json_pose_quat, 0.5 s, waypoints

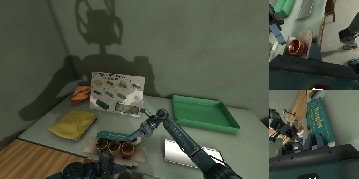R 424 -15 71, -23 84 -50, 74 -18 -65, 15. L 298 31 41, 24 -76 -61, -78 23 -58, 0. Base. Head -5 34. Camera 117 -7 598, 82 -7 -57, -8 -100 0
{"right": {"position": [0.424, -0.015, 0.071], "rotation": [0.488, -0.759, -0.415, -0.114], "gripper": 0.015}, "left": {"position": [0.298, 0.031, 0.041], "rotation": [0.097, 0.449, -0.777, 0.431], "gripper": 0.000}, "base": [0.000, 0.000, 0.000], "head": [-0.081, 0.602]}

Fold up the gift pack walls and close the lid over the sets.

{"right": {"position": [0.434, -0.017, 0.076], "rotation": [0.449, -0.757, -0.448, -0.158], "gripper": 0.011}}
